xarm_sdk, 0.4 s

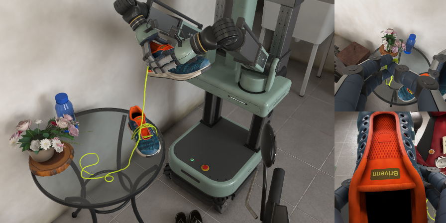R 559 38 1156, -2 77 -64, 100 3 0, 74, tips 0 -49 145, 12 43 147, -12 41 147. L 687 102 1222, 41 -73 -55, -87 -49 0, 0, tips 0 3 145, 12 -5 147, -12 -2 147. Camera 1319 698 1758, -58 -50 -64, -65 76 1
right.set_servo_cartesian([559.0, 38.1, 1155.6, -179.9, -50.3, 91.4])
right.set_gripper_position(496)
right.move_thumb(0.0, -49.0, 145.2)
right.move_index(11.5, 42.5, 146.7)
right.move_middle(-11.5, 40.6, 146.6)
left.set_servo_cartesian([687.2, 102.2, 1222.0, 179.9, -57.0, -60.3])
left.set_gripper_position(0)
left.move_thumb(0.0, 3.5, 145.0)
left.move_index(11.5, -4.6, 146.9)
left.move_middle(-11.5, -2.4, 147.0)

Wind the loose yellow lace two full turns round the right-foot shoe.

right.set_servo_cartesian([559.1, 37.9, 1156.2, -179.9, -50.5, 91.4])
right.set_gripper_position(395)
right.move_thumb(0.0, -22.3, 142.3)
right.move_index(11.5, 18.7, 143.2)
right.move_middle(-11.5, 19.8, 143.4)
left.set_servo_cartesian([687.1, 102.2, 1222.0, 179.9, -57.0, -60.3])
left.set_gripper_position(3)
left.move_thumb(0.0, -6.8, 139.8)
left.move_index(11.5, 5.3, 142.7)
left.move_middle(-11.5, 6.8, 142.8)
